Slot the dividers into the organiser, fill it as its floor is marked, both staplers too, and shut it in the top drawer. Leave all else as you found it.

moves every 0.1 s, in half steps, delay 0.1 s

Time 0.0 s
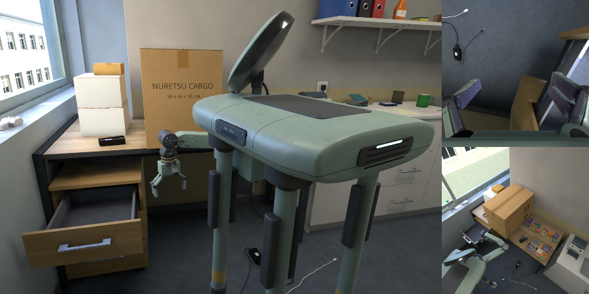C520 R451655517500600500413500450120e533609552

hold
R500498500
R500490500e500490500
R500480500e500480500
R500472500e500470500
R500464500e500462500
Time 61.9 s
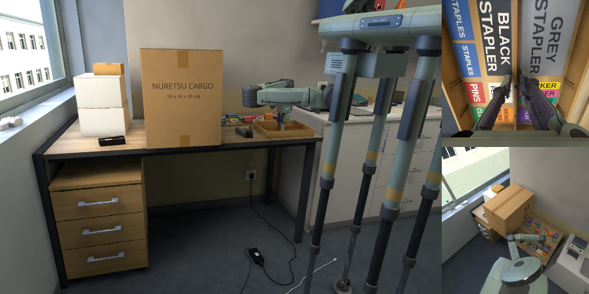C520 R595610640500600500475500597016e541555568

R499434504501488499500
R500434511503474497500
R500432517507454496500
R501432521513438496500e500462497
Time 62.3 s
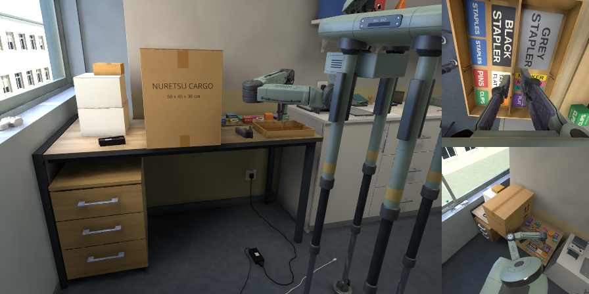C520 R595596641501600502461498592020e541550569

R500430525514428494500e501456499
R500432525513428493500e506462506
R500432528513428493500e506460506
R500432528514428494500e510458510
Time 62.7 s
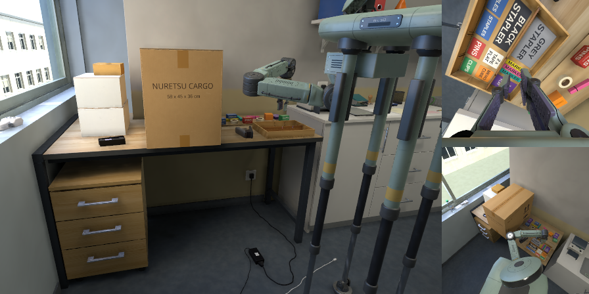C520 R596579648501599514416493553020e542539569

R500432528513428496500e513452513
R501434530513428493500e514452511
R500430534518430487500e511458506
R501428538521432482500e510468504
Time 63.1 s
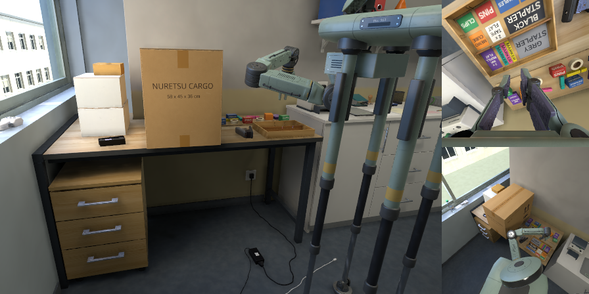C520 R596565653496597522401494508020e544531571

R501422544525434477500e508472503
R501424547527438476500e508472500
R500422548528438475500
R500422548530436473500
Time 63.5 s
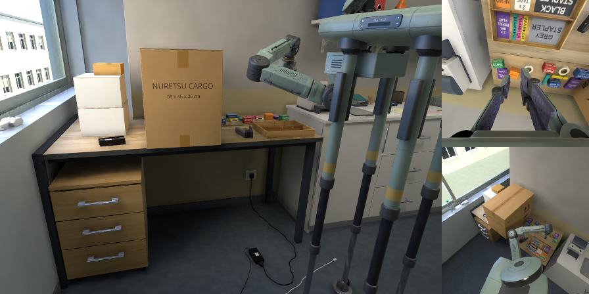C520 R596548663497592539409514461020e546524572

R500422551530436473500
R500424551528438475500e520462511
R500426551528438475500e524460516
R500422554531438475500e525484534
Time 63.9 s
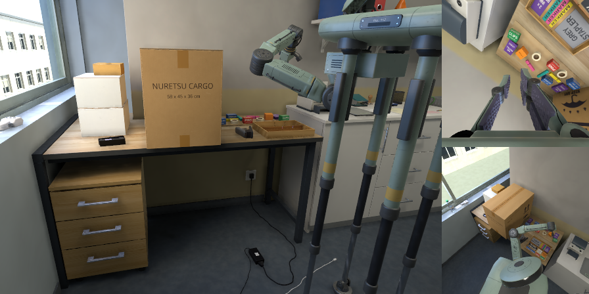C520 R596531674492583555442541430020e549517574

R503420559535452473500e520504537
R501416566542466472500e514504525
R500410574550476473500e510504518
R500408576551480475500e510508518
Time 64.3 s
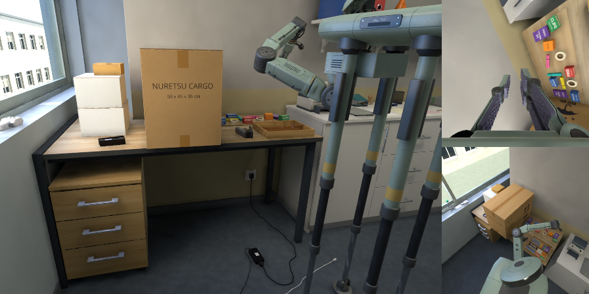C520 R596513688487567573478569432020e554515581

R503412576551482475500e511510523
R503420571548484475500e514508525
R501438552538488482500
R500460534525494489500
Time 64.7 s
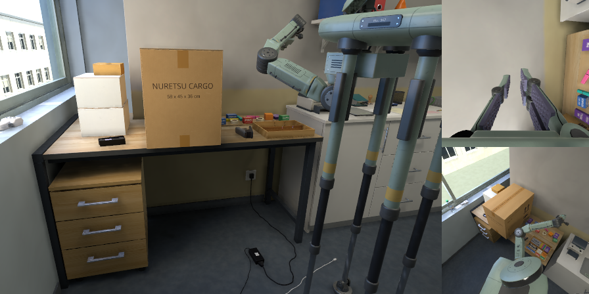C520 R596494704486539591502592461020e558516587

R500480520514498494500
hold
R500500500
hold
